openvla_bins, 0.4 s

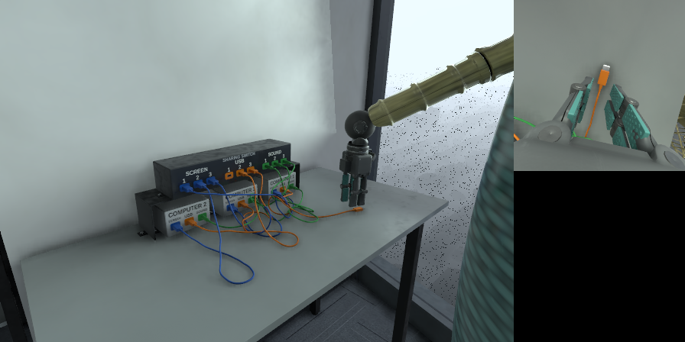R 303 85 982, 0 95 30, 31 29 -90, 32. Camera 430, -2 -95 -30

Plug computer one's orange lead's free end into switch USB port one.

131 131 130 129 132 129 73
